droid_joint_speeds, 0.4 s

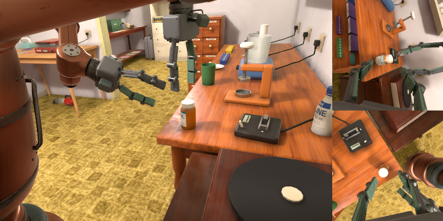R joints 89 70 -68 115 100 -91 148, 583 -236 170, -1 0 -100, -99 -12 1, 72. L joints 100 34 -112 128 -2 -63 -8, 528 -162 129, 64 -61 -47, -10 -67 73, 96. Torso joints 292. Camera 133 -654 372, 60 67 -44, 72 -69 -7

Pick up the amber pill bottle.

[0.00, 0.00, 0.00, 0.00, 0.00, 0.00, 0.00, 0.48, 0.37, -0.39, -0.54, -0.22, -0.33, -0.15, -0.82, 0.30, -0.001]
